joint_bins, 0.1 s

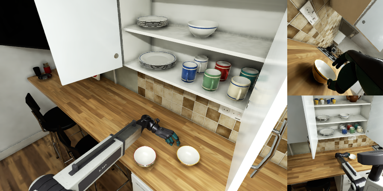R joints 36 80 149 -76 -89 100, 430 -542 1010, -39 -49 -78, -48 -62 62, 42, tips 15 19 122, 24 76 123, 6 76 123, -8 31 78, -18 32 70. Torso joints 706. Camera -272 -323 1863, 83 -4 -56, -5 -100 -1

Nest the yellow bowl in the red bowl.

128 128 129 128 128 128 116 128 128 128 128 128 128 128 128 128 128 128 128 128 128 128 128
